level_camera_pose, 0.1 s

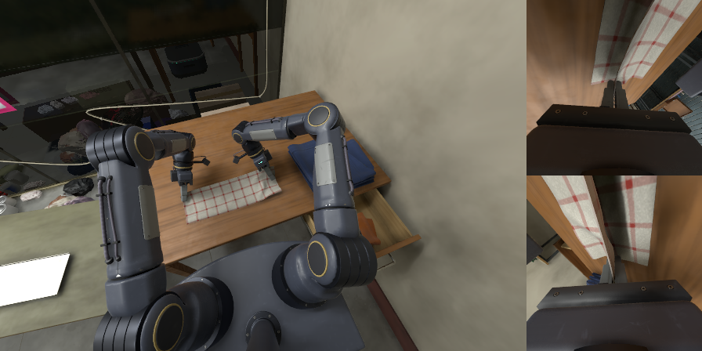R 38 698 439, 50 77 -39, -10 50 86, 2. L -315 698 340, -11 77 -62, 49 -50 -71, 2. Base. Head -17 57. Camera 1505, 0 84 54, 100 0 0
R509674360550577461490550586002 L421674335489577438549450429002 B500500500 E500500

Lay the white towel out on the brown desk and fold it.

R509674360550577461490550586006 L421674335489577438550450429017
